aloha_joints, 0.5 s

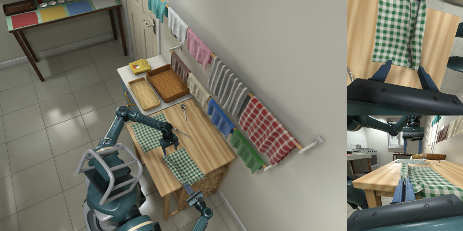R joints 28 33 -42 79 135 -70 -112, 437 -61 16, -12 99 0, 96 11 26, 5. L joints 85 52 -84 107 96 -80 -36, 448 174 89, 1 -26 -96, -100 0 -1, 70. Torso joints 297. Base. Camera 72 -460 1510, 30 50 -81, 88 -48 3
[1.479, 0.909, -1.461, 1.865, 1.674, -1.400, -0.632, 0.63, 0.495, 0.578, -0.730, 1.376, 2.355, -1.228, -1.949, 0.05, 0.297, 0.000, 0.000, 0.000]

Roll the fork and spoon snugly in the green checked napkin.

[1.478, 0.909, -1.461, 1.865, 1.674, -1.400, -0.632, 0.63, 0.548, 0.604, -0.812, 1.361, 2.425, -1.200, -1.638, 0.04, 0.297, 0.000, 0.000, 0.000]
